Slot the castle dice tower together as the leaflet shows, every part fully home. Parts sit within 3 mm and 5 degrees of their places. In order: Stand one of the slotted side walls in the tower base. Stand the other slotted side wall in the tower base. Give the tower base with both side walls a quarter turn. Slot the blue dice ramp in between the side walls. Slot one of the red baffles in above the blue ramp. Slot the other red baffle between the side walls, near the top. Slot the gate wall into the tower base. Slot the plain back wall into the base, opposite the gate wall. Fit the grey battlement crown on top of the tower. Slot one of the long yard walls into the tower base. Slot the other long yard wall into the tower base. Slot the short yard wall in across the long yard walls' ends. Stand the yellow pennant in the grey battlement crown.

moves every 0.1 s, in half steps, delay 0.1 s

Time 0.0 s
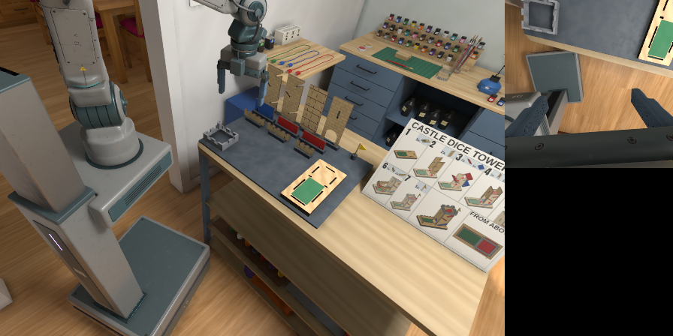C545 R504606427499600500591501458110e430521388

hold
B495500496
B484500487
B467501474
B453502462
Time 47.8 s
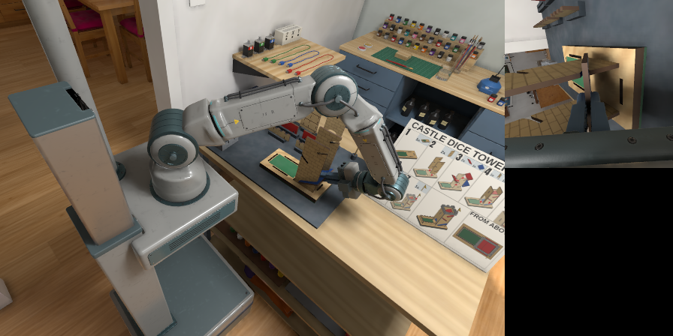C545 R577668416435550557538586467004e554577395

R492506505
R492506505
R493506507
R493504507
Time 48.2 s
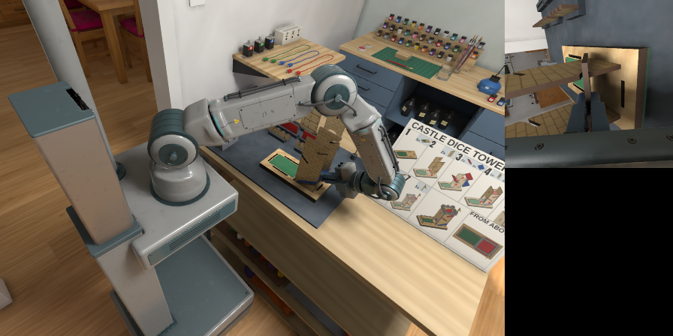C545 R576670417435550558537587467004e554577395

hold
hold
R500500500500500500511
hold
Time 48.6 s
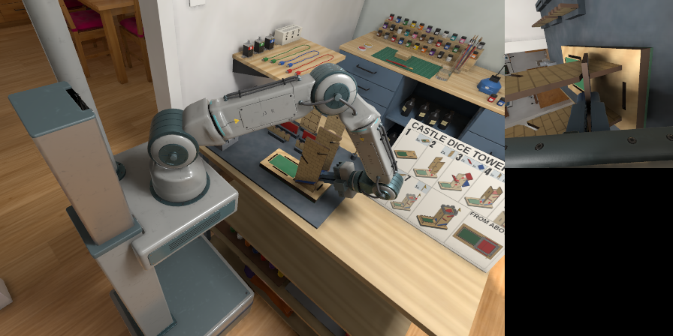C545 R575670418435550557538586466010e554577396

hold
R511492491
R522482480500500500506e505506491
R537472470e505508487
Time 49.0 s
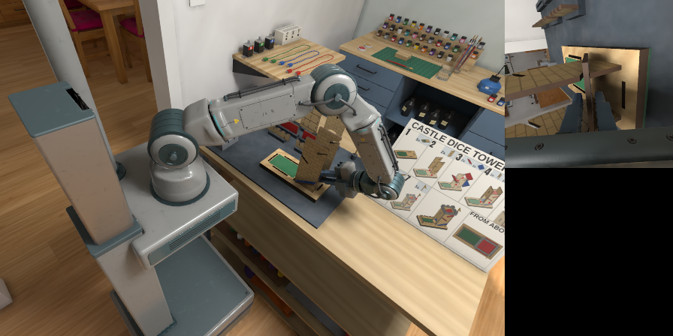C545 R576669417435550557538586467021e554577396

R547464471498502502500
R555456488488508505500
R559452510477514506500
R558454536463522508500
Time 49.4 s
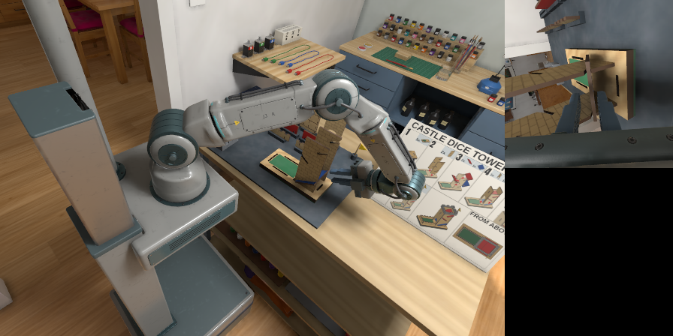C545 R586661413436552557534585461021e555578393

R552464553450530507500
R541476564442538506500
R529484569442542502500
R516496573444544500500
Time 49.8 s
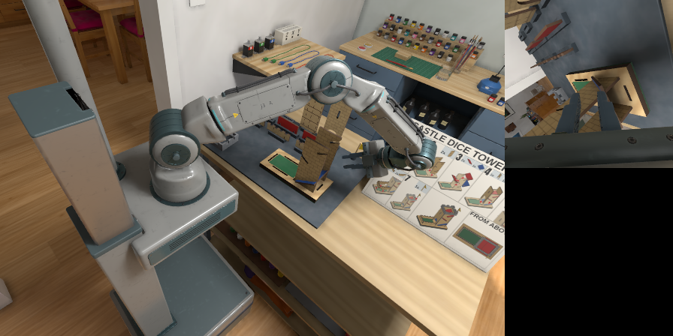C545 R596655424445568548518566427021e552574402

R506504574443548496500e451460592
R494514573445550494500e444464596
R487516570449552491500e437468595
R481522566453556491500
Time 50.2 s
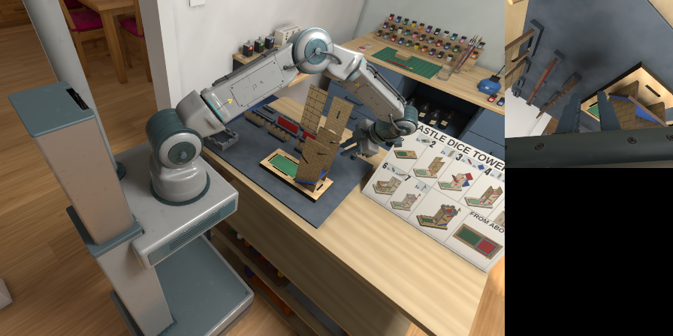C545 R596656439461586534491533406021e543566420

R479524565454558487500
R473526565458558484500
R471524565462558480500
R469524572465554477500
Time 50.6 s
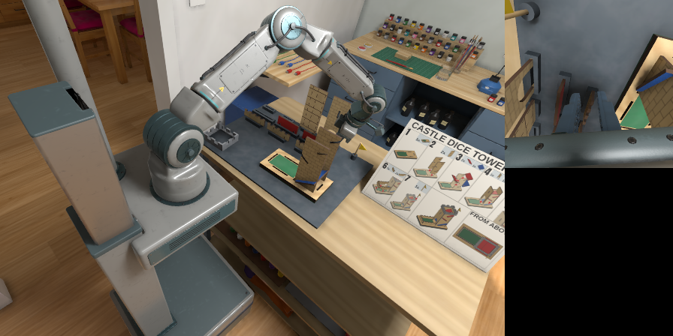C545 R592661452481597518455507411021e528562438

R466524580469546477500
R466524582478530482500e422528577
R469520574487514487500e442530558
R480516554
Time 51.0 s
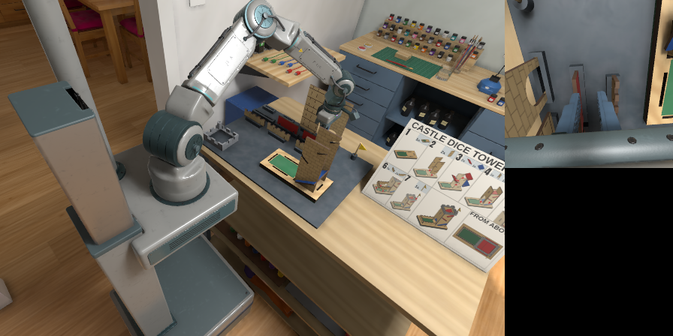C545 R585666468498600502433500426021e511565455

R488512537498502498500
R494506519
R497502508
hold
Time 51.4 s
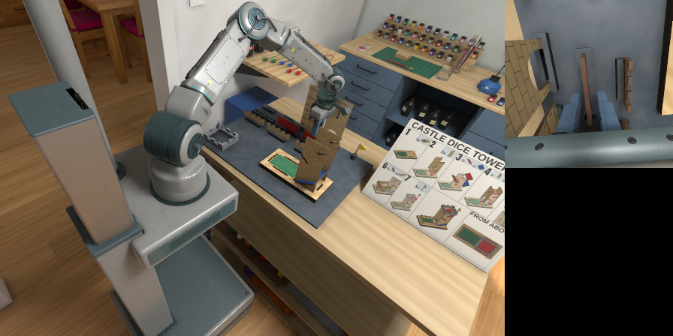C545 R582668475499600500431500427021e507568460

hold
R502510500
R504520502502498498500
R504528502
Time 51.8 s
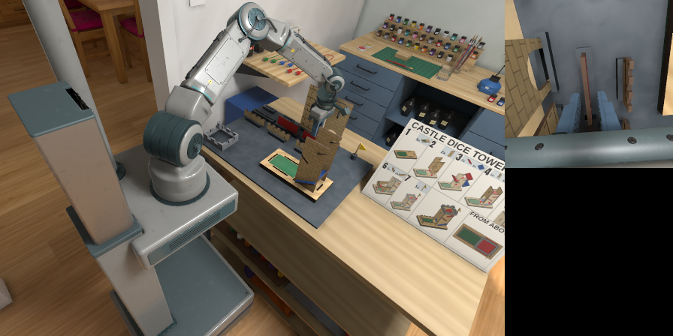C545 R582669475499600500432500427021e507569460

R502528502
R500526500
R500520500
R500514500
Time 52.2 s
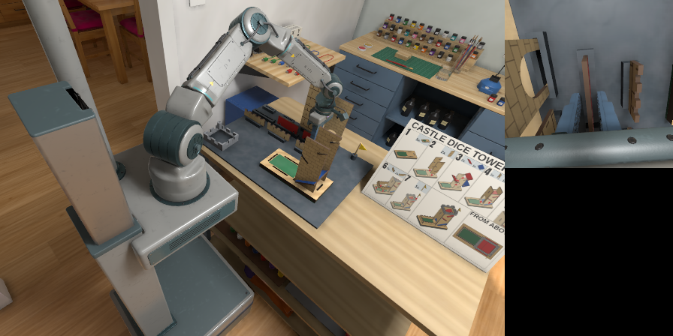C545 R583674475500600501432501427021e508571461

R500508500500500500478
hold
hold
hold
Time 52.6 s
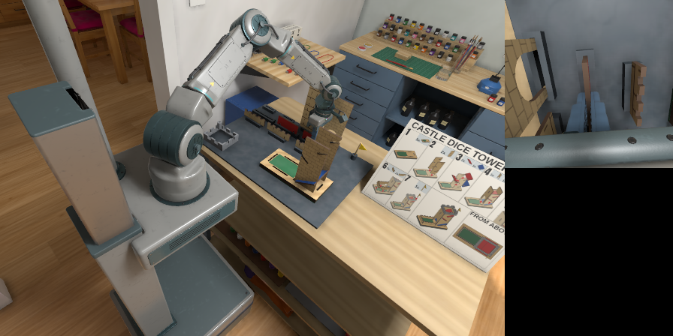C545 R583676475500600501432501427005e509573461

R500496500
R500482500
R500464500
R496448496500496500500
R489440491498490500500
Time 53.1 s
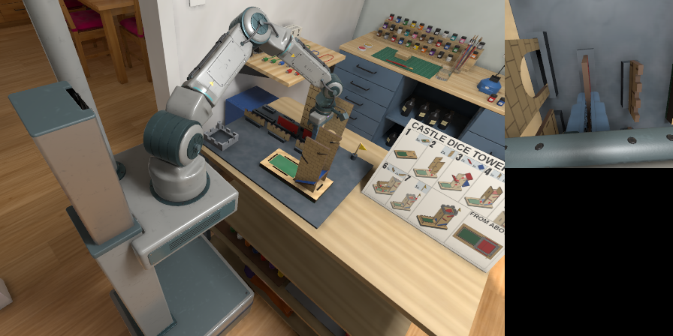C545 R583673475500600501432501427004e508571460

R480436480491472495500
R473434473485454488500e441448496
R470444467478444482500e428454501
R470458463470440481500
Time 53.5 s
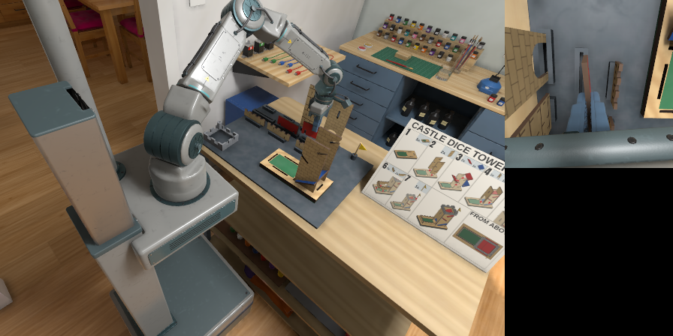C545 R580660472504600496446499416004e501561458

R470472461464440480500
R468478459460442480500
R467484457456446482500
R469488457454446485500
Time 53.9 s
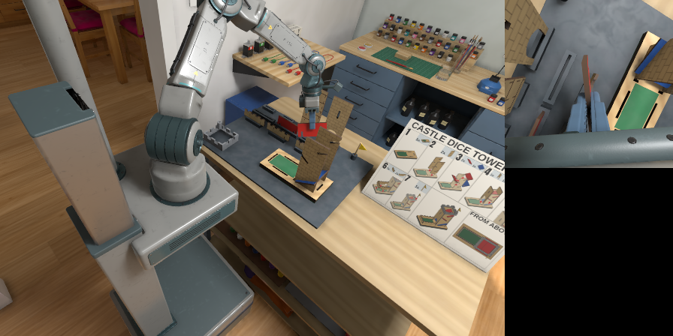C545 R573653464523595479484483403004e485555460

R469490455450448487500
R467490453449450489500
R469488455445454492500
R469484453443456494500
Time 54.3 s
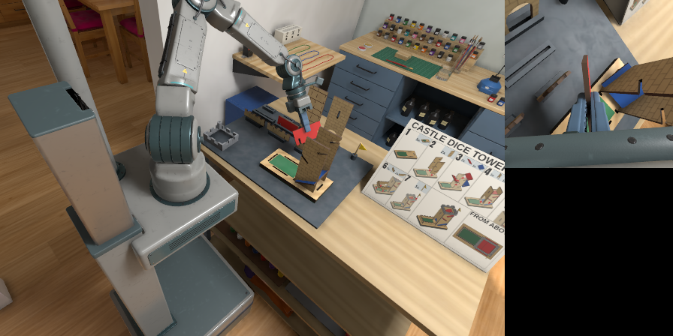C545 R567651455543582462516452414004e468557464

R469480451439460496500
R468476447439464498500e412560521
R468472445449474497500e419552512
R468472443462482498500
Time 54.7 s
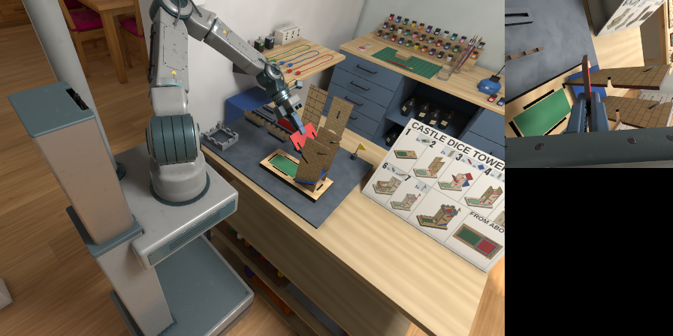C545 R560647445558561447535422448004e451567468

R479480452478490498500
R490490465
R498498484
R499500494
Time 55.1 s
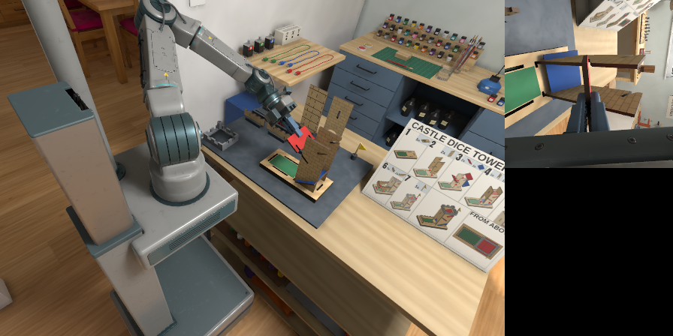C545 R556643435564550442538414467004e442571468

hold
hold
hold
R504502498
R508502495500502498500
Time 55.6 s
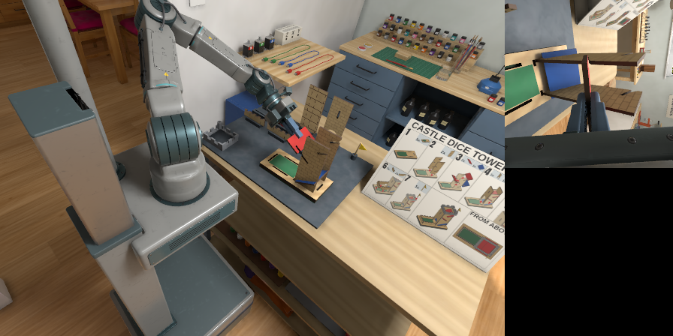C545 R556643434564550442538414466004e442571468

R509504493
R509504493
R509506491
R509506491
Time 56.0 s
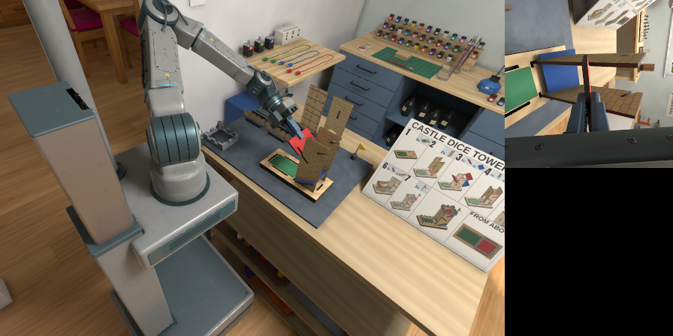C545 R557644433564550441537413466004e443572469

R507506493
R507506493
R507506493
R507506493
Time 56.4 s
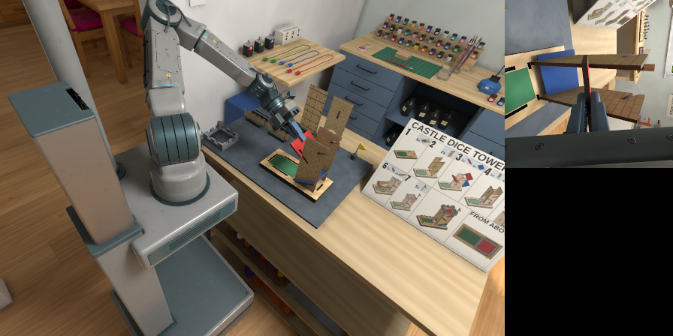C545 R559645432564550441537413466004e445573470

R507506493
R507506493
R509506493
R509506493
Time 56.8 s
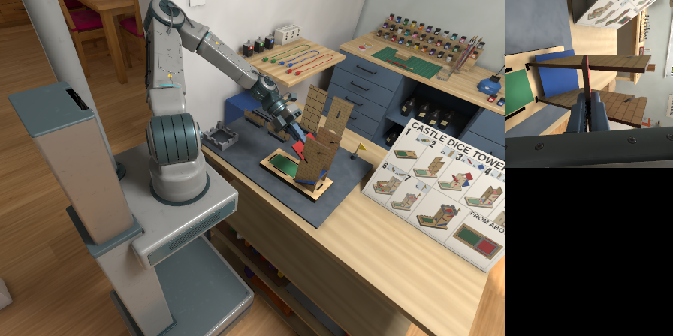C545 R561646431564550441537413466004e447574471

R507506493
R507506493
R507506491
R507506491
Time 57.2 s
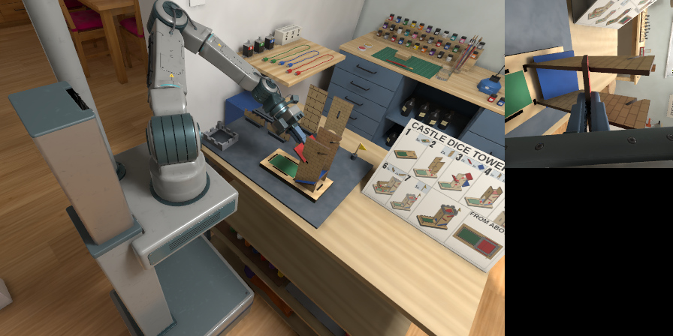C545 R562648429564550441537413466004e449575472

R507506493
R507506493
R509506493
R507506493
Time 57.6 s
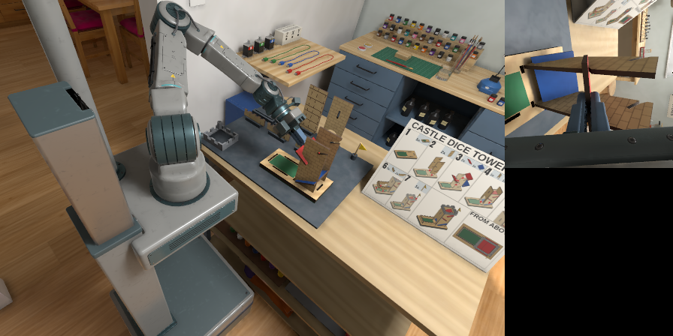C545 R564649428564550441537413466004e451576472

R507506493
R507506493
R507506493
R507506493
